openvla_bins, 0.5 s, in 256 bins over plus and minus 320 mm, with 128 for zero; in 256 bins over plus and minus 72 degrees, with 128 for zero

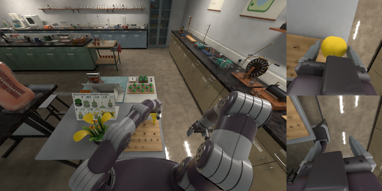R 373 275 679, 0 71 70, 100 0 0, 94. L 106 176 942, 0 50 87, 100 0 0, 88. Base. Camera 902, 0 -71 -70

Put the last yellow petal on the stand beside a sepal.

128 128 128 128 128 128 255 128 128 128 128 128 128 102 128 128 128
